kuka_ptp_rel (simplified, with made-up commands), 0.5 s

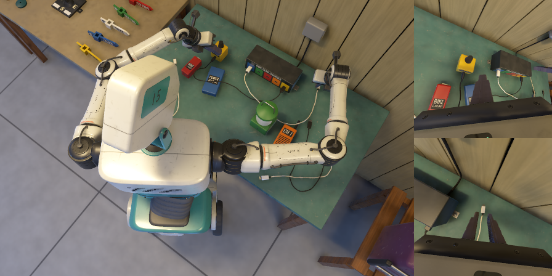R joints 70 88 -72 80 -92 68 5, 460 -633 841, 33 -7 -94, -23 -97 -1, 26. L joints 85 -2 -75 60 -96 64 48, 575 -179 914, 21 -55 -81, -25 -83 50, 0. Torso joints 275. Base. Camera -240 -193 2095, 33 4 -94, 4 -100 -3

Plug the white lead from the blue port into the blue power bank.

R: PTP_REL {A1 -1.48, A2 -1.60, A3 -0.83, A4 -1.87, A5 -0.26, A6 -2.58, A7 -0.83}
L: PTP_REL {A1 0.00, A2 -0.03, A3 0.00, A4 -0.06, A5 0.01, A6 0.00, A7 -0.03}
